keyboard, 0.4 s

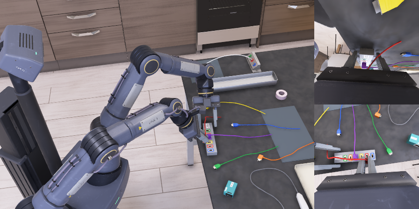R 105 1131 967, 57 82 2, 3 1 -100, 8. L 128 1183 1086, 2 76 -64, 100 0 3, 54. Camera 1204, -5 69 72, 100 7 0

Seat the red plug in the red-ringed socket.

R> d8 f3 x7 L> f1 s1 x24
